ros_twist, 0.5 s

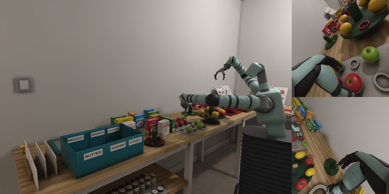R 453 -198 413, 0 0 -100, 100 0 0, 55, tips 13 5 104, 18 73 105, 3 73 105. L 644 152 87, 0 0 -100, -26 97 0, 63, tips 13 -1 105, 18 -77 106, 3 -77 105. Base. Camera 103 1594 479, 56 -82 -15, -83 -56 1

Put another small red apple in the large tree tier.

right_twist: {linear: {x: 0.000, y: 0.000, z: 0.000}, angular: {x: 0.00, y: 0.00, z: 0.00}}
right_gripper: {position: 0.056}
right_thumb: {thumb_x: 0.000, thumb_y: 0.000, thumb_z: 0.000}
right_index: {index_x: 0.000, index_y: 0.000, index_z: 0.000}
right_middle: {middle_x: 0.000, middle_y: 0.000, middle_z: 0.000}
left_twist: {linear: {x: -0.001, y: 0.001, z: -0.078}, angular: {x: 0.00, y: 0.00, z: 0.00}}
left_gripper: {position: 0.061}
left_thumb: {thumb_x: 0.000, thumb_y: -0.005, thumb_z: 0.000}
left_index: {index_x: 0.000, index_y: 0.002, index_z: 0.000}
left_middle: {middle_x: 0.000, middle_y: 0.006, middle_z: 0.000}
cmd_vel: {linear: {x: 0.000, y: 0.000}, angular: {z: 0.000}}
